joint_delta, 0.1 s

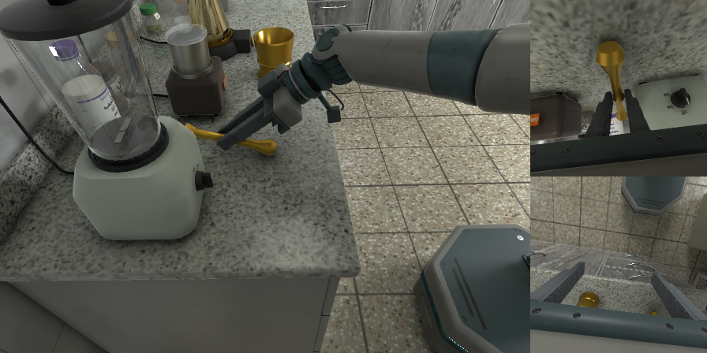R joints 111 45 -92 109 -73 97 -116, 555 -237 270, 0 0 -100, 0 100 0, 128. L joints 83 1 -106 55 -141 51 -98, 920 -22 46, 79 1 -62, -1 100 0, 23. Torso joints 754. Camera 819 467 459, 4 -68 -73, -100 -1 -5

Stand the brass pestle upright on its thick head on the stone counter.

L530531504594499553527496
